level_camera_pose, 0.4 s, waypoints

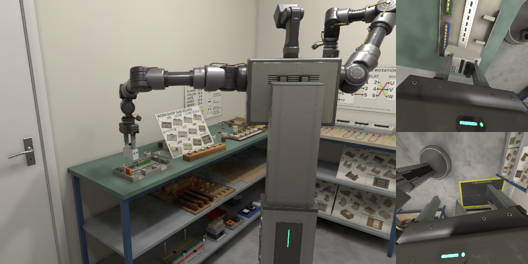R 689 104 1626, 0 100 0, 54 0 84, 110. L -364 470 1520, 0 100 0, 76 0 -65, 44. Base. Camera 635, 0 25 97, 100 1 0
R672526656500600500554500584110 L409617630500600500576500435044 B500500500

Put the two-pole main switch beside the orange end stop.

R672526657 L410633630500600500577500436034
